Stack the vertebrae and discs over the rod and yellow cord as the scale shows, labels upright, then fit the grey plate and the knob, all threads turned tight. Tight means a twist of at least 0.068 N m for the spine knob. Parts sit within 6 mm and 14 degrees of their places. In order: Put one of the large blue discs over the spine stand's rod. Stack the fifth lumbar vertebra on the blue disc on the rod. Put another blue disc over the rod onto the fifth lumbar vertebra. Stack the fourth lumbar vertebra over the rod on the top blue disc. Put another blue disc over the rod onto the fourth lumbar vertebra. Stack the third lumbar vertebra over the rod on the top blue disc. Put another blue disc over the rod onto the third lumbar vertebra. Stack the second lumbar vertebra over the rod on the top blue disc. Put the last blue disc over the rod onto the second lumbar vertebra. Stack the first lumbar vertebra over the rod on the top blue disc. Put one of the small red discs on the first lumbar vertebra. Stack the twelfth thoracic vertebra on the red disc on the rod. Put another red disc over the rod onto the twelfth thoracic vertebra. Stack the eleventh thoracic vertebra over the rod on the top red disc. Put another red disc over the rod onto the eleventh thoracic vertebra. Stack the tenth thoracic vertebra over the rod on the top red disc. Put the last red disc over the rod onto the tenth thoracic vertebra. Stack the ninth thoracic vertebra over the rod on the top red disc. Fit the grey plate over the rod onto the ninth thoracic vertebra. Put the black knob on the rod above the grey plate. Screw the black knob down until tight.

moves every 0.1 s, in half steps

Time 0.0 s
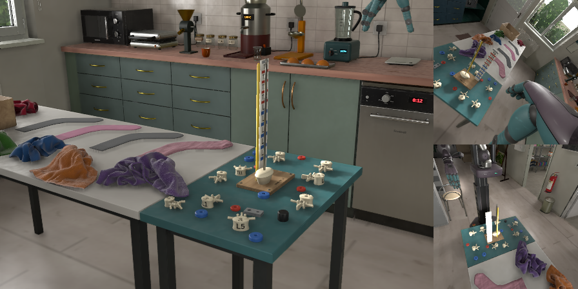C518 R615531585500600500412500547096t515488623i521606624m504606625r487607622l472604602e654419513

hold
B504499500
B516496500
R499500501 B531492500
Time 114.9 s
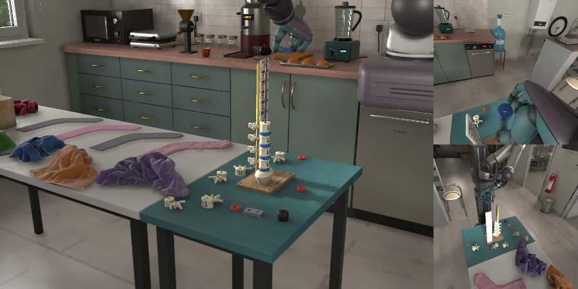C518 R546545581482587545594501535016t517525607i517567608m507545563r490543556l478542551e547461472

R420460447496458496500
R433486460496460496500
R446510473497464497500t499502498i501495498
R463526484499474499500t499500499i501497499
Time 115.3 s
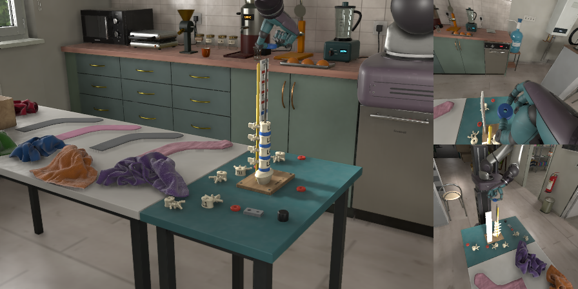C518 R535543574475589538584500554016t517525607i517567608m507545563r490543556l478542551e556457466

R479532490499482499500m500499501r500500501l501500501
R493528496m500499502
R499518499500496500500i500497499r500499502l501499502
hold
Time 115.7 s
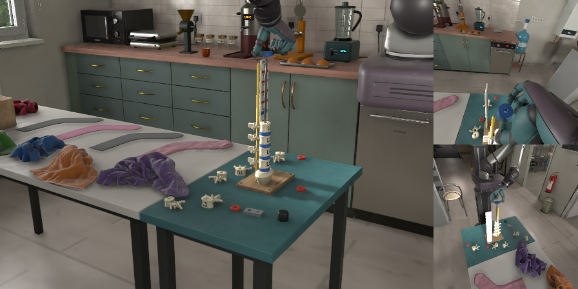C518 R532548573474589537581500559017t516524606i518567608m507544565r490542558l479541553e554458465

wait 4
R503498503
hold
hold
R503500500
R503502500
R504508499
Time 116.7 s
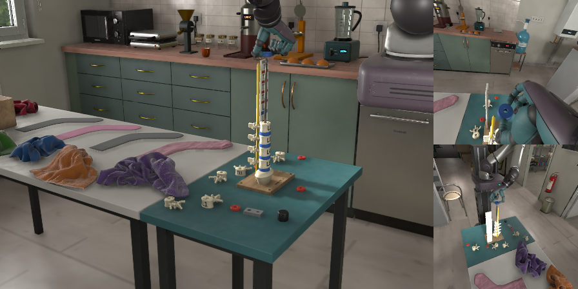C518 R532548573474589537581500559017t516524606i517567608m507544565r490542559l479541553e554459465

R503512500
R503516500
R503520500
R504532501
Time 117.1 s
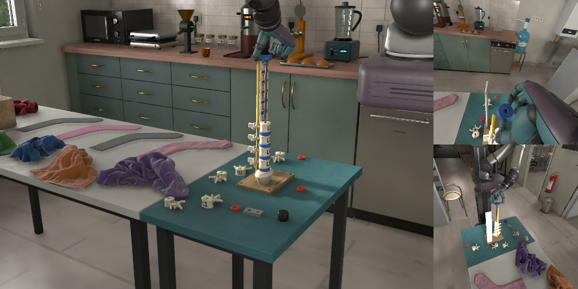C518 R532551573474589537581500559017t516524606i517567608m507544565r490542559l479541553e553460465

R504548501
R504572501
R503592500
R503616500e438570518
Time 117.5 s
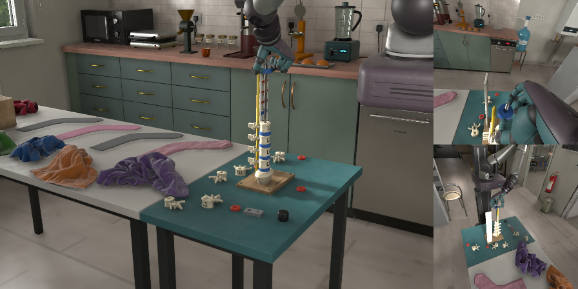C518 R532561573474589537581500559017t516524606i517567608m507544565r490542559l479541553e547466466

R503630500t501502500m500500501e434582519
R503630500t501503499i501496498m500501500r500501499l500501499e438588521
R503618500i501495498m500501499r500501498e447584518
R503592500t500503499i501494498m500501498
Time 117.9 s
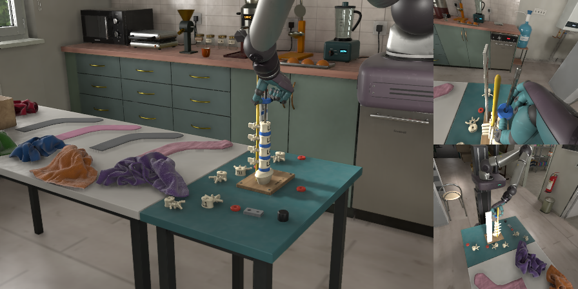C518 R532582573474589537581499559016t517525607i517567607m507545565r490543558l478541552e536480469

R504568501t500504498l500500499
R504544501i501493497r500500499
R503530500t500502498i501495498m500500499
R501518501t500500499i501497499
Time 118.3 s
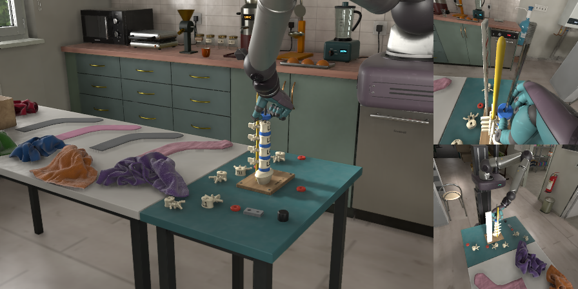C518 R532591573473589537581500559016t517525607i517567608m507545563r490543557l478541551e533487470

R501512501m500499501r500500501l501500501
Ri500497499m500499502
R503504500
hold
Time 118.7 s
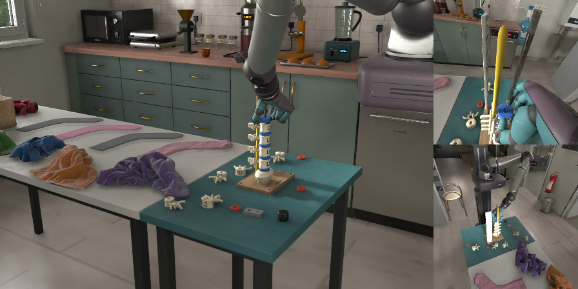C518 R532593573474589537581500559017t517524606i517567607m507544565r490543558l479541552e532489471

R503502500
hold
Rm500500501r500499501l500499501
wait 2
Ri500498500
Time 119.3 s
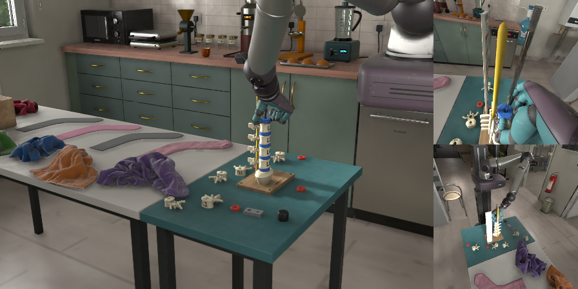C518 R532593573474589537581500559017t517524606i517567607m507544566r490542559l478540553e532489471

R501498501t499500500i500499500m500500499r500501499l500501499
Rt500498500i500502500
Rt500495501i500504500
Rt498493501i499509499m500500502r500499502l500500502
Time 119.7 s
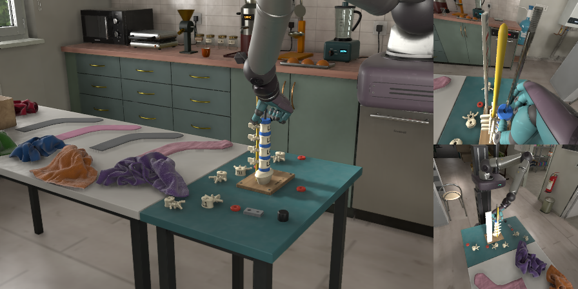C518 R532593573474589537581500559020t517522606i517569608m507544565r490543558l478541552e532489471

Rt499495500m500499506r500500502l501499504
Rt499498500i499504500m500499507r500497504l500500503
Rm500500506r500497504l501498504
Rm500500504r500498504
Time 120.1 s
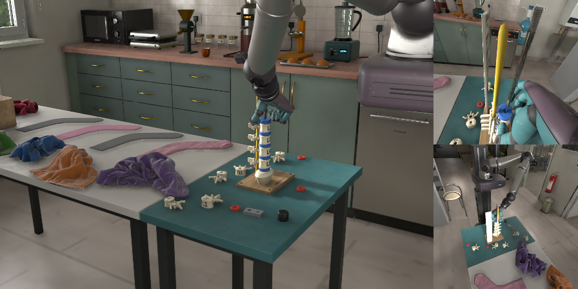C518 R532593573474589537581500559027t516517607i516576608m507543572r490539562l479540557e532489471

R504498501r500500502l501499503
R506494497500498500500r500500502l500500502
R510490487497496500500r500500502
R508484469494486500500
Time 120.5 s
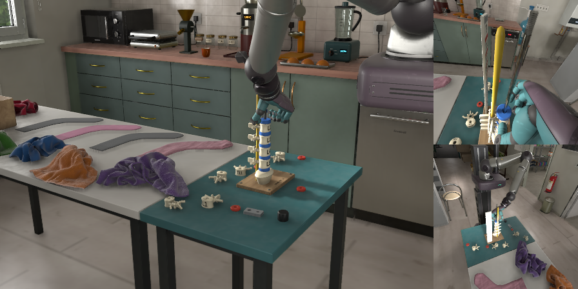C518 R533592572473589536580500560027t516518607i516576608m507543574r490539565l479539559e532488470

R505476446487470499500r500501501
R496474432482452499500
R486478428479438499500
R478488434477428498500
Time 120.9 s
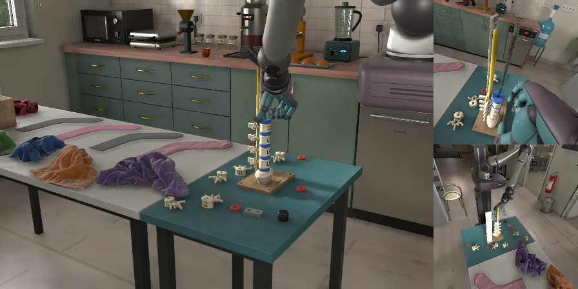C518 R532589562467592522565505575027t516518607i516576608m507543574r490540566l479539559e538476469

R471498441477420498500
R465504450479416496500
R464510457482412496500
R463514461484412496500e489466586
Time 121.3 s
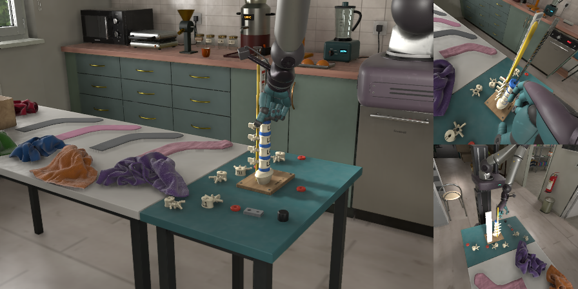C518 R526590551467594492519515597027t516518607i516576608m507543574r490540566l479539559e540464480

R461518468487410496500e483480589
R461522471489410495500e479492588
R461524477489410495500e477500589
R461526479491412494500e479508585
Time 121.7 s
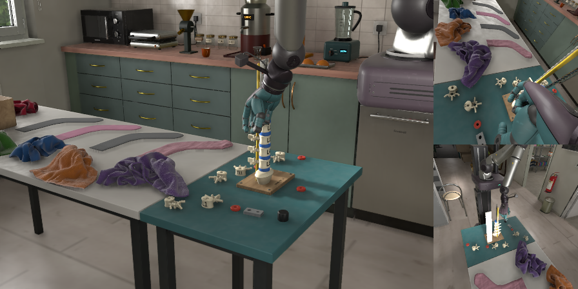C518 R519594545480594471470522593027t516518607i516576608m507543574r490540566l479539559e537462494

R464526482493412496500e479514580
R466528484496412496500e479520574
R467530488496410496500e477526567
R466530489497410497500
